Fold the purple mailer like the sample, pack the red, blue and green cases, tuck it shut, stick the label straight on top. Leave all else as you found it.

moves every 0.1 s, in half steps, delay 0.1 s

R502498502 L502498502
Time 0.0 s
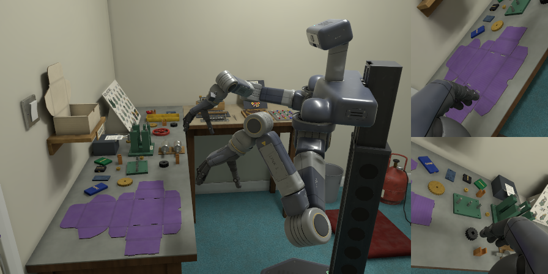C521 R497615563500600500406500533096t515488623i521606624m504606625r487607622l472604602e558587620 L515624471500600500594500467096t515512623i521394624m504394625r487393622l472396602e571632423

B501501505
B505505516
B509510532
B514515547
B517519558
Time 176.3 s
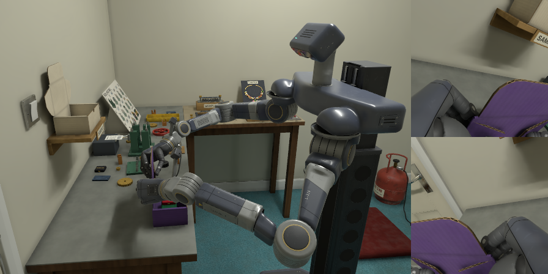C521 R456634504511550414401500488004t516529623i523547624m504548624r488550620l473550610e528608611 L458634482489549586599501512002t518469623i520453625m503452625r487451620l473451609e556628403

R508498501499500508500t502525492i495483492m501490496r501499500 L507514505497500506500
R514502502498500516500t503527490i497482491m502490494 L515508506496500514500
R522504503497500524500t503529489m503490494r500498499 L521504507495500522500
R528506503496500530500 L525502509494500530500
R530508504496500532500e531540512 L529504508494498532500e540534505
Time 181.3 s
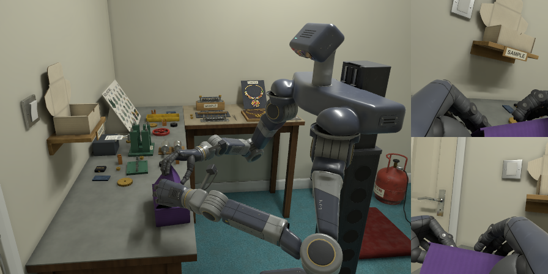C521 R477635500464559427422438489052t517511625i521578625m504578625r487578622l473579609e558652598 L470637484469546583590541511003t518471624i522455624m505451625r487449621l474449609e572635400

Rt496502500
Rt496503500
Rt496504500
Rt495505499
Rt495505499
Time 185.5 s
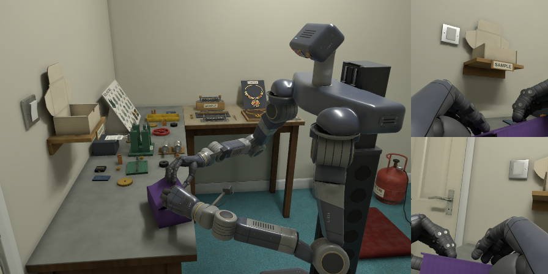C521 R480641501467557425425436484030t516523625i521565625m503569626r488573621l473577609e562650604 L476643484456540581574567507015t519476625i519448625m504445626r488443622l476443610e590660427

Rr500497500l500495500e517522476 Lt497502500i501488500m500487500r500491500l496487499
Rr500496500e521524472 Lt496500499i502490500m500490499l497491499
Rt500501499r500496500e522526468 Lt496497499m500498499r499497500l499499500
Rr500496500l500498500e525526463 Lt497496499m500502499r499500500
R504502500502498500500r500496499e513516475 L505498495t498496500m500503500r500501500
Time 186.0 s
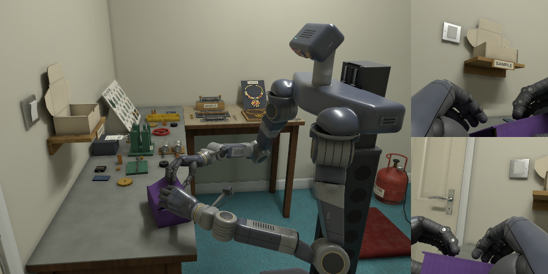C521 R480641501467557425425436484029t516524624i521565625m503570626r488571622l473573609e567656596 L476644483456540581574567507028t514478624i521436625m504434625r487434622l472432609e590660427

R504506502510494499500l500498500e489494507 L508498485t499496500r500501500
R503508504519488496500r500496499 L511498479l500501500
R505504509527484495500t500500501r500495499 L513498477t501497500
R505502511531482494500 L516498472
R503498508533482494500r500495499 L521498462t502498500
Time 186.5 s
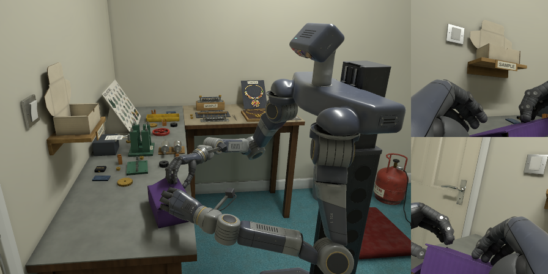C521 R481642503477571434427443463029t516524625i521565625m503570626r488569621l473571609e557647604 L478643478456540580574567508023t513474624i521436625m504436625r487435622l472433609e594661428

R502496504533484494500l500501500 L515492456494502499500e511490475
R502494502533488494500 L501472456482506498500t501498500e485464426
R500496500533488494500 L488454462472510497500t501497500e461438392
R500496500533484494500 L484446470466512496500e447420389
R500496502531480494500r500501500 L491440471464510496500e452410399
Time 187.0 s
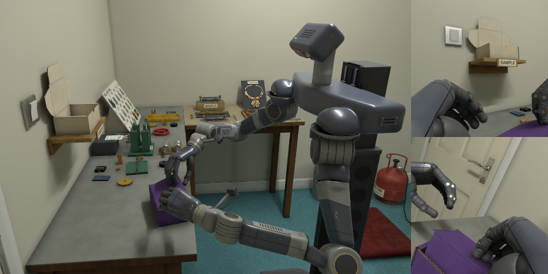C521 R481642504490590457431463438029t516524625i521566625m503570626r488566621l473572609e538629609 L478636466462555574576565491020t515471624i521436625m504436625r487435622l472433609e588649409

R500496502529480493500r500503501 L510436467464510496500e470408414
R502500502529480495500 L533432462466510496500e491410426
R504506502529478495500 L553430458466510496500e510412437
R506512503527480497500 L566430456464512496500e521412446
R506516503523482497500i500497500 L568430456464512496500e523412457
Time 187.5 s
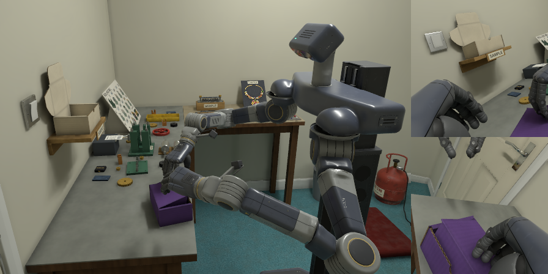C521 R481643505500598479443483420029t516524625i521567625m503570626r488569621l473572609e528616607 L486620456470576557576555466020t515471624i521436625m504436625r487435622l472433609e586629392

R506520503519486496500i500497499 L568430456464512496500
R504520502515488496500 L566430456464512496500
R504518502509492495500 L566430458464512496500
R502516500504496497500i500501501 L566432458466512494500e524418483
R502514502 L559440461468510494500
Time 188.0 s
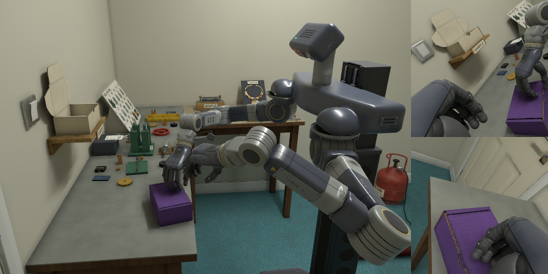C521 R482648506506600494452497412028t516524625i521565624m503570626r488569621l473572609e522611603 L506601442480594528573534440020t515471624i521436625m504436625r487435622l472433609e594601382

R502506502i500501500 L546452471476508497500
L530468484486506498500
L513486492
L502496498498502500500
hold
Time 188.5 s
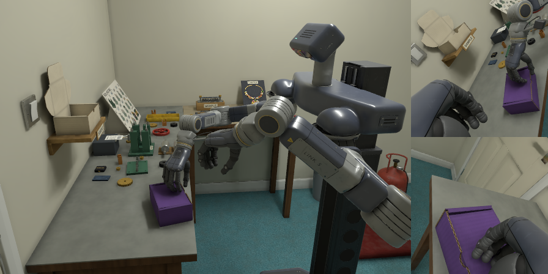C521 R482649506505600493452497412029t516524625i521565624m503570625r488569621l473572609e522611603 L513594436482597517571525434020t515471624i521436625m504436625r487435622l472433609e597593381

hold
hold
Rm501500501
L502500502
Rm500501502
R504504502m500501502 L502500502
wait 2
R502484502t499503500i500501501m501497501r500498500l500497500
R502462502t500506499m500498500
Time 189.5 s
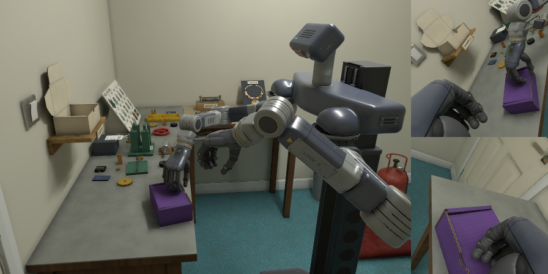C521 R482648506505600494452497412029t516524625i521566624m504570626r488569621l473572609e522611603 L513594437482597517571524433020t515471624i521436625m504436625r487435622l472433609e596594381

R503436508500500502500t500512497i500497499m500495498
R508424519498500504500t500501500i500499500m500499499
R513426544495502505500i500501501
R520434567495504505500i500502501e540480555
R525440578495504505500e549484558
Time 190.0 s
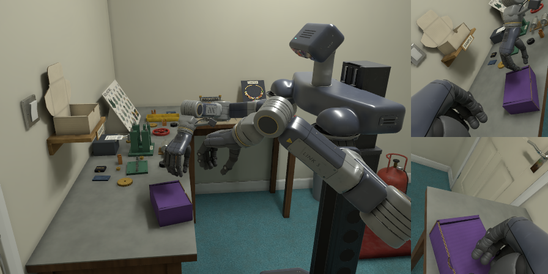C521 R484631513502600492451494413022t515529624i521566626m504566625r488567621l473569609e526604610 L513594436482597517571524433020t515471624i521436625m504436625r487435622l472433609e596594381

R525442578493502505500e554492555
R523442577493502505500
R523442577495504507500
R525440578495504507500
R525442578495502505500
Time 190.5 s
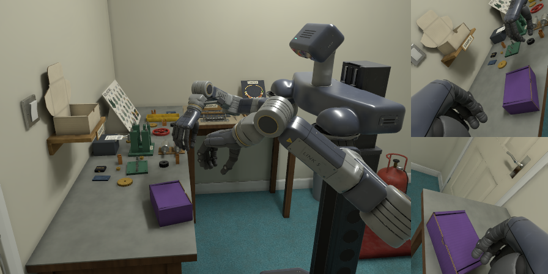C521 R490615534495599486449486415023t515528625i521566626m504567625r488567621l473569609e542603623 L513594437482597517571524433020t515471624i521436625m504436625r487435622l472433609e596594381

R523442577495502505500e553494531
R523442575493504505500e555494529
R523442573493504505500
R524446571495504505500
R517458556498502504500
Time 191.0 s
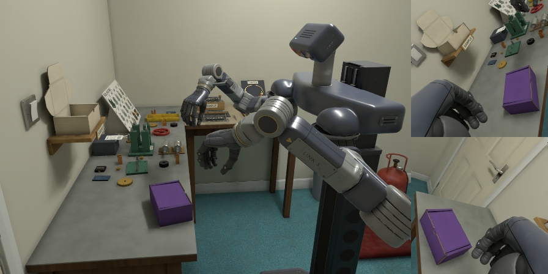C521 R495599554489598481448478418023t515528625i521566626m504567625r488567621l473569609e556603630 L513594437482597517570524433020t515471624i521436625m504436625r487435622l472433609e596594381

R512472538498500502500
R506486519
R503496504500500500500
hold
hold
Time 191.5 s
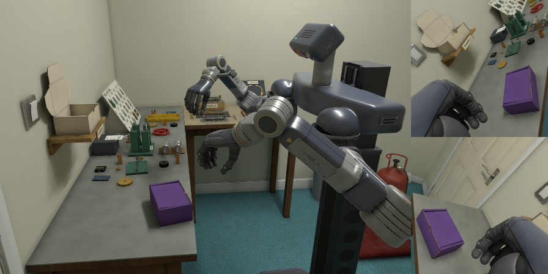C521 R497594561487597480447476418024t515528625i521566626m504567625r488567621l473569609e558603631 L513594437482597517571524433020t515471624i521436625m504436625r487435622l472433609e596594381

hold
hold
hold
R504498500
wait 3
B501498499
B503493496
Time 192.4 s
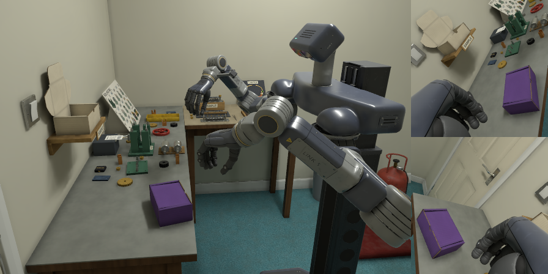C521 R498594561487597480447476418024t515528625i521566626m504567625r488567621l473569609e558603631 L513594437482597517570524433020t515471624i521436625m504436625r487435622l472433609e596594382

B506485492
B510477488
B514469484
B516462480
B518456477
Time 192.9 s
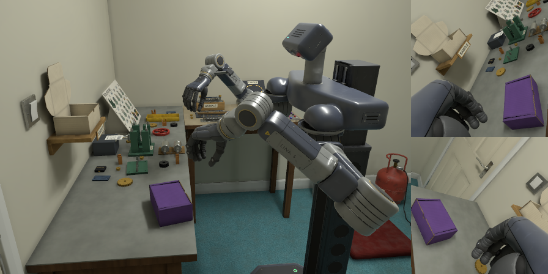C521 R493594579486597481443476421024t515528625i521566626m504567625r488567621l473569609e557603647 L501594455483597518567525430020t515471624i521436625m504436625r487435622l472433609e582593395

B521451475
B523446472
B524442469
B525439468
B526436467
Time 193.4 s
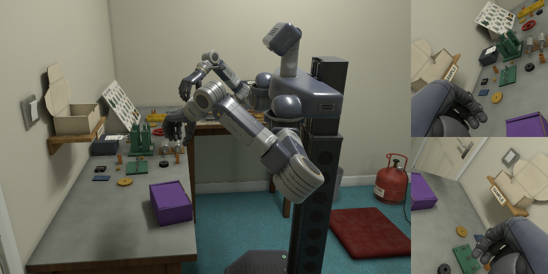C521 R486594620484597482435476428024t515528625i521566626m504567625r488567621l473569609e557603680 L481594495485597519559524423020t515471624i521436625m504436625r487435622l472433609e554594427

B526435466
B526435466
B526436467
B526438467
B524442469
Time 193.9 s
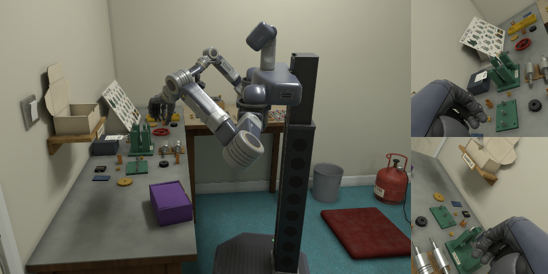C521 R484594669482597484426476437024t515528625i521566626m504567625r488567621l473569609e562603719 L463594546488597521549524416020t515471624i521436625m504436625r487435622l472433609e527594469

B523446471
B521450474
B519455476
B516461480
B513468483
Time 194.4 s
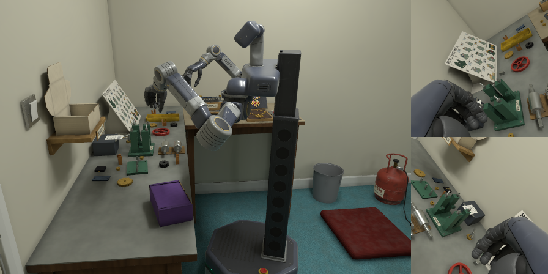C521 R486594706480597486420476444024t515528625i521566626m504567625r488567621l473569609e568603748 L453594585490597522540524412020t515471624i521436625m504436625r487435622l472433609e510594502

B510476487
B507484491
B504491496
L500500494
hold
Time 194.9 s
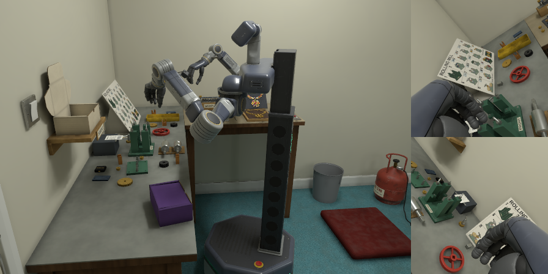C521 R487594717480597486419476447024t515528625i521566626m504567625r488567621l473569609e571603756 L451594597490597522538524411020t515471624i521436625m504436625r487435622l472433609e505594512

hold
hold
hold
E502498
E517483
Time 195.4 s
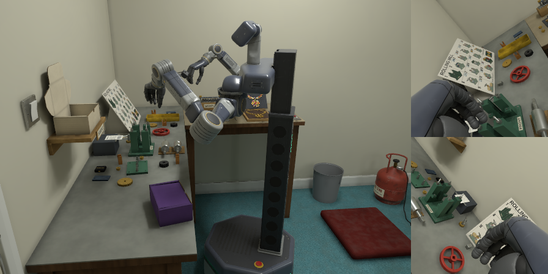C521 R487594716480597487419476447024t515528625i521566626m504567625r488567621l473569609e571603756 L451594597490597522538524411020t515471624i521436625m504436625r487435622l472433609e505594512

E541459
E560440
E559441
E540461
hold
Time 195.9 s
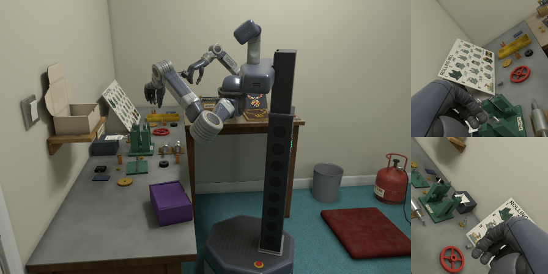C521 R487594716480597487419476447024t515528625i521566626m504567625r488567621l473569609e571603756 L451594596490597522538524411020t515471624i521436625m504436625r487435622l472433609e505594512

hold
hold
hold
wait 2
L488506508500490502500t500507500i500493500m500493500r500493500l500493500
L470514521500480502500t500515500i500485500m500486500r500486500l500486500
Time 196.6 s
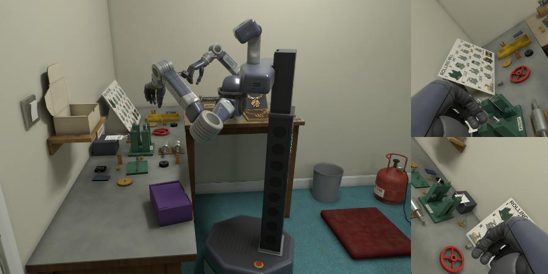C521 R487594716480597487419476447024t515528625i521566626m504567625r488567621l473569609e571603756 L451594596490597522538524411020t515471624i521436625m504436625r487435622l472433609e505594512

L457520531500472502500t500518500i500483500m500486500l500483500
L447524537500466504500m500487500r500488500e480470508
L443526539502464506500m500493500e478460512
L443526539502462506500
L443526537500462506500l500499500
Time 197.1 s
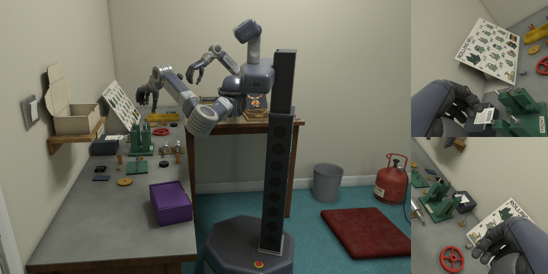C521 R487594716480597487419476447024t515528625i521566626m504567625r488567621l473569609e571603756 L436601606481596518562526426057t515489624i521417625m504417625r487417622l472415610e499585515

L443526539500462506500
L441526539502462506500
L441526539502462506500e431496551
L441526539502462504500
L441526541502462504500
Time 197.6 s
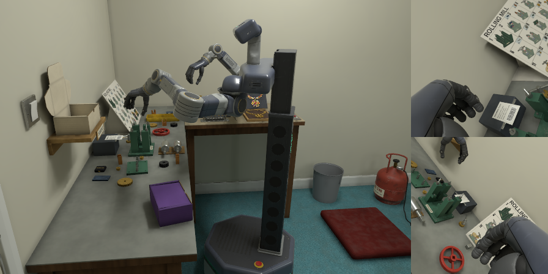C521 R487594716480597487419476447024t515528625i521566626m504567625r488567621l473569609e571603756 L420608616472595511582529452058t515490624i521417625m504417625r487416622l472414610e483579527

L441526541500462506500
L441526539500462506500
L441526539500462506500e442500583
L441528539500462506500e446504591
L443532537500464506500e452512595
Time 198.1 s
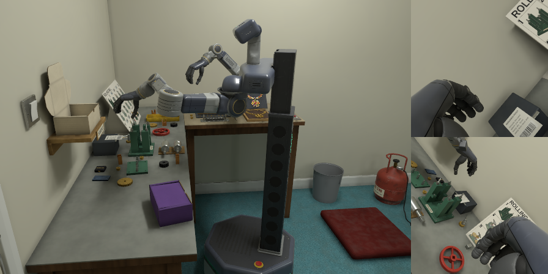C521 R487594716480597487419476447024t515528625i521566626m504567625r488567621l473569609e571603756 L403616627467594501593533483058t515490624i521417625m504417625r487416622l472414610e467579548

L449542533500468504500e462520587
L466552523500476504500
L482558510500486502500
L494556502
L500552498
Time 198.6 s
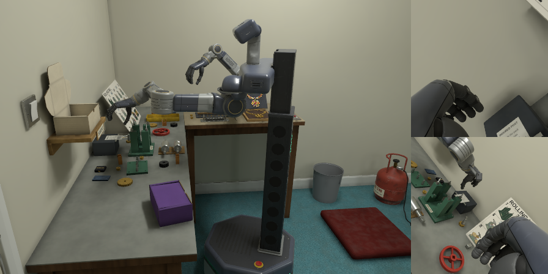C521 R487594717480597487419476447024t515528625i521566626m504567625r488567621l473569609e571603756 L393629634465593493593535504058t515490624i521417625m504417625r487416622l472414610e461587563

L502548498e498520504
L502540498
L502522498
L502506498
hold
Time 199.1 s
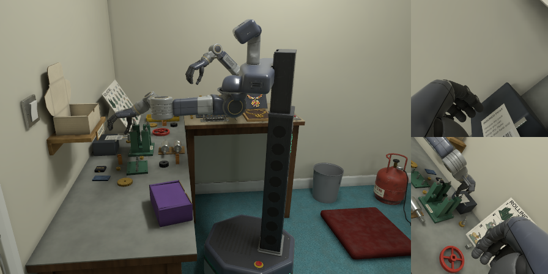C521 R487594716480597487419476447024t515528625i521566626m504567625r488567621l473569609e571603756 L392639634465593493593536504058t515490624i521417625m504417625r487416622l472414610e460590563

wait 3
L502498496
hold
L502498496
hold
hold
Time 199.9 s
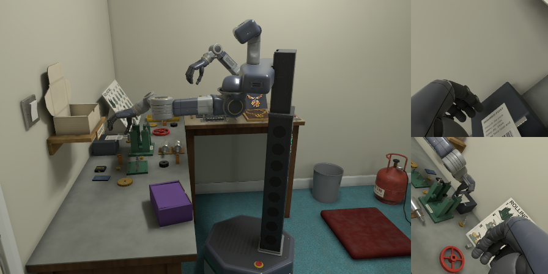C521 R487594716480597487419476447024t515528625i521566626m504567625r488567621l473569609e571603756 L393639633465593493593536504058t515490624i521417625m504417625r487416622l472414610e460590562

L498512498
L496526498
L494528498
L492524498
L492520496
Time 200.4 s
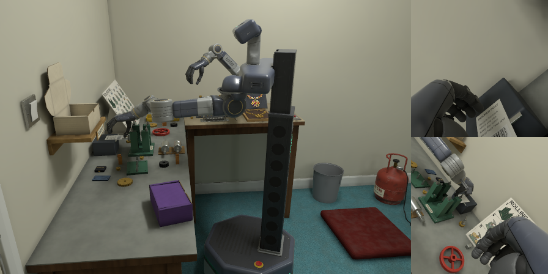C521 R487594716480597487419476447024t515528625i521566626m504567625r488567621l473569609e571603756 L391644633465593493593535504058t515490624i521417625m504417625r487416622l472414610e460594563

L490516496
L488514496
L490512498e498502508
L494506498
hold
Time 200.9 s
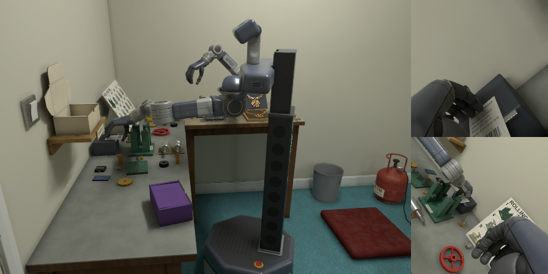C521 R487594716480597487419476447024t515528625i521566626m504567625r488567621l473569609e571603756 L388648633465593493593535504058t515490624i521417625m504417625r487416622l472414610e460595564

hold
L506496498t500495500i500505500m500504500r500504500l500503500
L508494498t500494500m500505500r500505500l500504500
L506494498i500505500m500505500r500505500
L506494498t500496500i500504500m500505500r500505500l500503500
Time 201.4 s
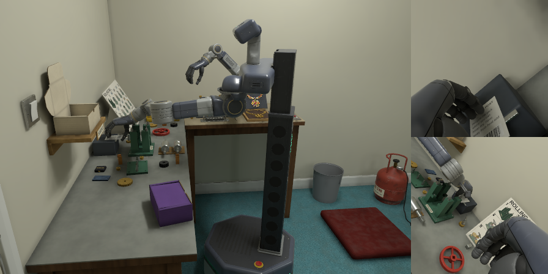C521 R487594716480597487419476447024t515528625i521566626m504567625r488567621l473569609e571603756 L389648633465593493593536504048t515485624i521422625m504421625r487421622l472418610e460595564

Lt500496500i500505500m500505500r500505500l500504500
L504494500t500496500m500505500r500505500
Lt500496500i500504500m500505500r500505500l500503500
L502496498t500496500i500504500m500505500r500505500l500504500
L502496498500500502500m500505500r500505500
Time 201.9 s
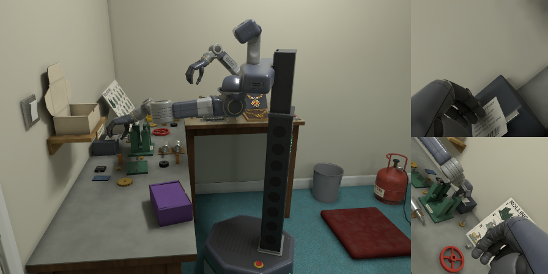C521 R487594716480597487419476447024t515528625i521566626m504567625r488567621l473569609e571603756 L389647633465593493593536504035t515479624i521429625m504429625r487429622l472423610e460595564

L502494498t500496500i500504500m500505500r500505500l500504500
L504496498500500502500t500496500i500504500m500505500r500505500l500504500
L504496498500500502500t500496500m500505500r500505500l500504500
L504498498500500502500t499496500i500504500m500505500r500505500l500504500
L504498498500500504500t499496500m500505500r500505500l500505500
